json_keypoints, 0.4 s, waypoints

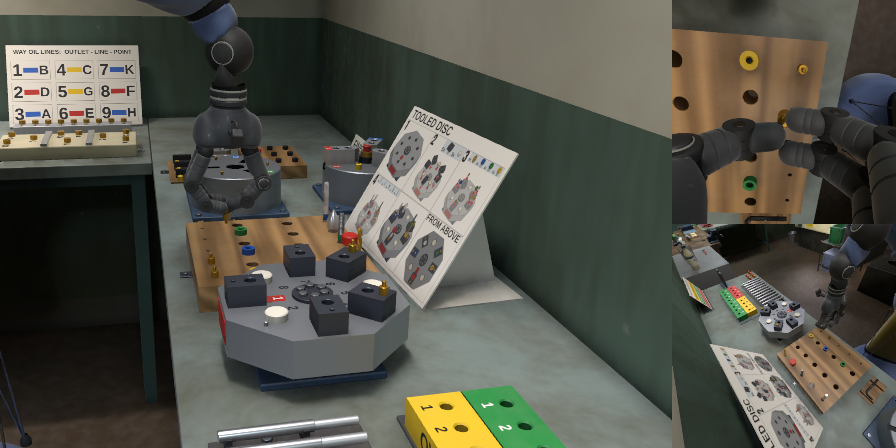R 443 -541 951, -3 3 -100, -92 39 4, 0, tips 0 -10 158, 15 10 160, -15 7 159. Camera -167 -1609 1356, 59 74 -33, 79 -61 3
{"arm": {"points": [446.4, -545.0, 1070.6, 452.3, -545.2, 950.3, 433.9, -537.4, 951.0], "thumb": [0.0, -10.3, 158.4], "index": [15.2, 10.4, 160.0], "middle": [-15.2, 6.6, 158.8]}}

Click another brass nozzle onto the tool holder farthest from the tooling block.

{"arm": {"points": [431.9, -642.1, 1087.6, 437.3, -644.0, 967.3, 419.0, -636.1, 968.0], "thumb": [0.0, -8.2, 157.2], "index": [15.2, 8.8, 159.4], "middle": [-15.2, 6.5, 158.8]}}
